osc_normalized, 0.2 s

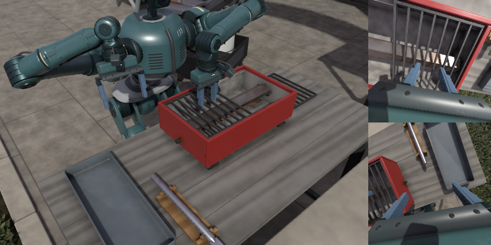R 337 -309 261, 30 -5 -95, -18 -98 -1, 110. L 408 -43 179, 2 0 -100, 0 -100 0, 46. Base. Camera 1074 -653 799, -62 47 -62, 62 79 -2

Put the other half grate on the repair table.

[0.000, 0.000, 0.000, 0.000, 0.000, 0.000, -1.00, -0.001, 0.002, -0.118, -0.004, 0.032, 0.000, 0.16, 0.000, 0.000, 0.000]
